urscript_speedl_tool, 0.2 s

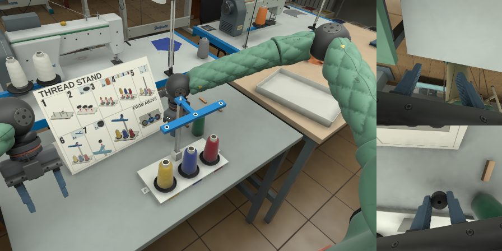R 5 693 737, 0 100 0, 54 0 84, 27. L -291 563 337, 26 90 -35, 81 0 59, 63. Base. Camera 745, 5 67 74, 100 -8 0

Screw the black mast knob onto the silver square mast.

speedl(in_tool([-0.006, -0.008, -0.216, -0.01, 0.01, -0.23]), a=5) # right
rq_move(211) # right
speedl(in_tool([0.000, 0.000, 0.000, 0.00, 0.00, 0.00]), a=5) # left
rq_move(110) # left
set_base([0.000, 0.000, 0.00])
